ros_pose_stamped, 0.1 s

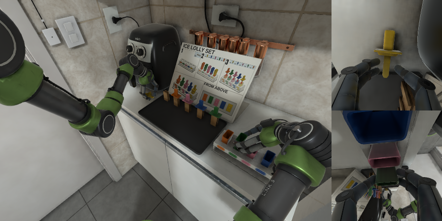R 603 -3 1017, -15 61 -78, -97 -23 0, 41, tips 0 -29 145, 12 28 147, -12 29 146. L 514 536 949, 1 -13 -99, 99 11 0, 30, tips 0 25 145, 12 -23 147, -12 -22 147. Base. Camera 218 -169 1489, 36 66 -66, 83 -54 -9
right_pose: {position: {x: 0.6028, y: -0.0029, z: 1.0175}, orientation: {x: -0.739, y: 0.584, z: 0.263, w: 0.207}}
right_gripper: {position: 0.0407}
right_thumb: {thumb_x: 0.0000, thumb_y: -0.0290, thumb_z: 0.1448}
right_index: {index_x: 0.0115, index_y: 0.0284, index_z: 0.1466}
right_middle: {middle_x: -0.0115, middle_y: 0.0292, middle_z: 0.1464}
left_pose: {position: {x: 0.5141, y: 0.5362, z: 0.9492}, orientation: {x: 0.666, y: 0.743, z: -0.044, w: 0.047}}
left_gripper: {position: 0.0302}
left_thumb: {thumb_x: 0.0000, thumb_y: 0.0250, thumb_z: 0.1451}
left_index: {index_x: 0.0115, index_y: -0.0226, index_z: 0.1467}
left_middle: {middle_x: -0.0115, middle_y: -0.0221, middle_z: 0.1466}
base: {forward: 0.0000, left: 0.0000, turn_left: 0.000}

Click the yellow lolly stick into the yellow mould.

right_pose: {position: {x: 0.6032, y: -0.0031, z: 0.9997}, orientation: {x: -0.739, y: 0.585, z: 0.262, w: 0.208}}
right_gripper: {position: 0.0260}
right_thumb: {thumb_x: 0.0000, thumb_y: -0.0183, thumb_z: 0.1421}
right_index: {index_x: 0.0115, index_y: 0.0194, index_z: 0.1446}
right_middle: {middle_x: -0.0115, middle_y: 0.0203, middle_z: 0.1445}
left_pose: {position: {x: 0.5142, y: 0.5363, z: 0.9490}, orientation: {x: 0.666, y: 0.743, z: -0.043, w: 0.047}}
left_gripper: {position: 0.0221}
left_thumb: {thumb_x: 0.0000, thumb_y: 0.0210, thumb_z: 0.1451}
left_index: {index_x: 0.0115, index_y: -0.0176, index_z: 0.1467}
left_middle: {middle_x: -0.0115, middle_y: -0.0171, middle_z: 0.1466}
